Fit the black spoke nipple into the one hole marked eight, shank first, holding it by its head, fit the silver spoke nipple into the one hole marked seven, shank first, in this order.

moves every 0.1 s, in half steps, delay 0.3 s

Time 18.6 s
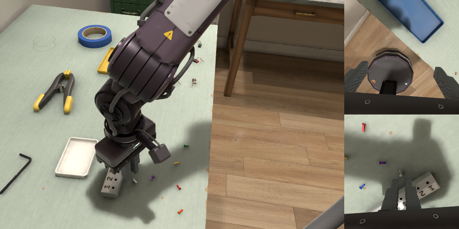C546 R483631333500600500437500423011e538511359 L514581248500600500451500587110e589508229

R502512499
R502508499
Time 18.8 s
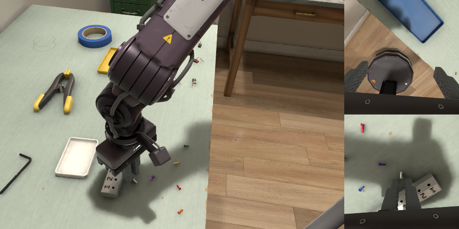C546 R484632333500600500436500423011e537511359 L514581248500600500451500587110e589508229

R503504500
R503502500
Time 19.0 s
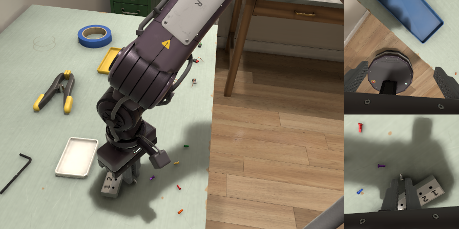C546 R484634333500600500436500423011e536513359 L514581248500600500451500587110e589508229

hold
hold
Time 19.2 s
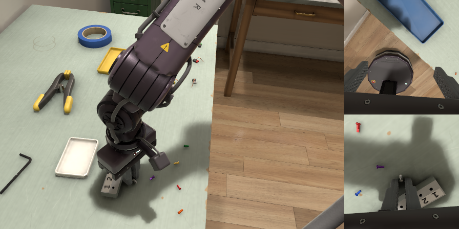C546 R483635333500600500436500423010e536513358 L514581248500600500451500587110e589508229

hold
R503500500
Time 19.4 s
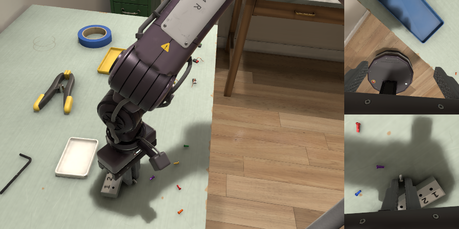C546 R483635333500600500436500423010e536513359 L514581248500600500451500587110e589508229

R503498500500500500497
hold
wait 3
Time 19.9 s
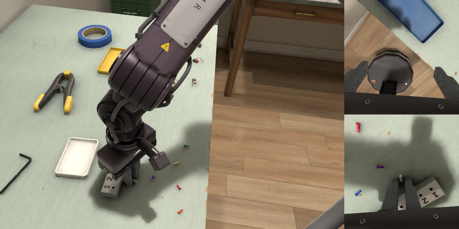C546 R483635333500600500436500423010e536513359 L514581248500600500451500587110e589508229

R503496500500500500497
hold
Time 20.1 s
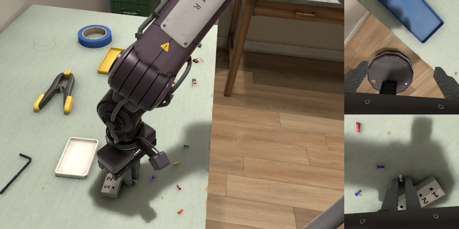C546 R483635333500600500436500423010e536513359 L514581248500600500451500587110e589508229

hold
R503498498501500502505
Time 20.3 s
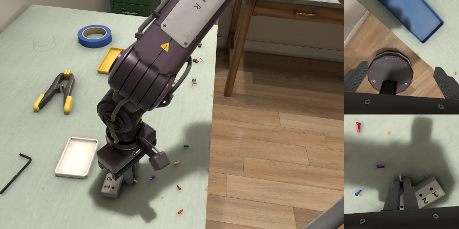C546 R483635333500600500436500423005e536513359 L514581248500600500451500587110e589508229

hold
R503498500500500500500
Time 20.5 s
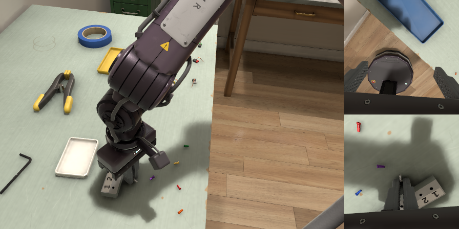C546 R483635333500600500436500423005e536513359 L514581248500600500451500587110e589508229

R503498500
hold
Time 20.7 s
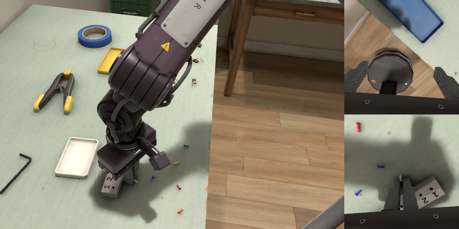C546 R483635333500600500436500423005e536513359 L514581248500600500451500587110e589508229

hold
hold
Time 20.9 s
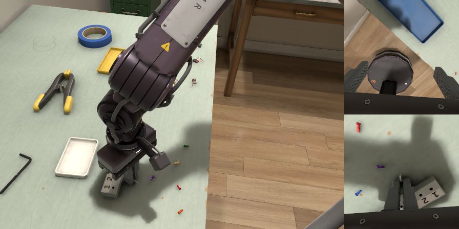C546 R483635333500600500436500423005e536513359 L514581248500600500451500587110e590508229

R503482500500500500509
R503466500501504502500
R504464502502524503500
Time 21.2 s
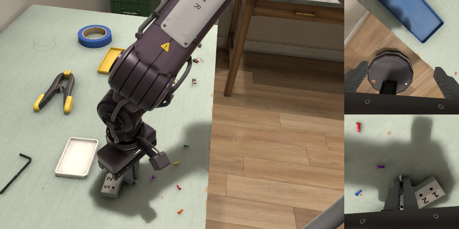C546 R483635333500600500436500423005e536513359 L514581248500600500451500587110e589508229

R505472504505548504500
R506476508509574506500e500514520
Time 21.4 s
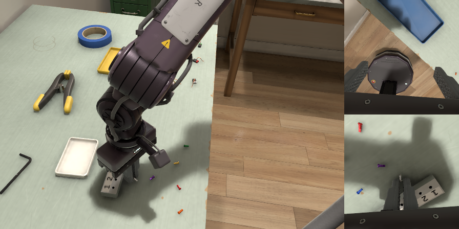C546 R483633333500600500436500423006e536513359 L514581248500600500451500587110e590508229

R506476511512592506500e496524525
R506480515512598503500
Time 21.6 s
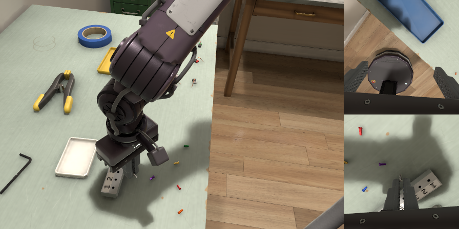C546 R484630334499600502427500432006e538511360 L514581248500600500451500587110e590508229

R506484515514600502500
R506490515514600499500
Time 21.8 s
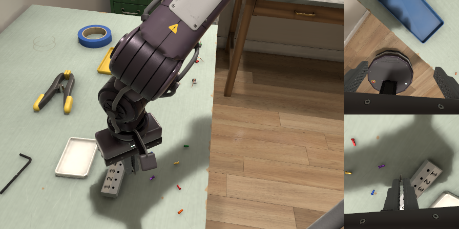C546 R484627334498600506409500458006e539511362 L514581248500600500451500587110e589508229

R506496515513600498500
R506500515512600496500
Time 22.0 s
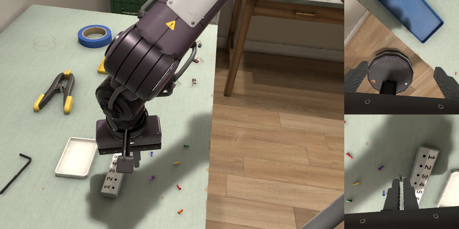C546 R484625336500599511400501495006e538514364 L514581248500600500451500587110e589508229

R506504515510600493509
R507508512509600488500
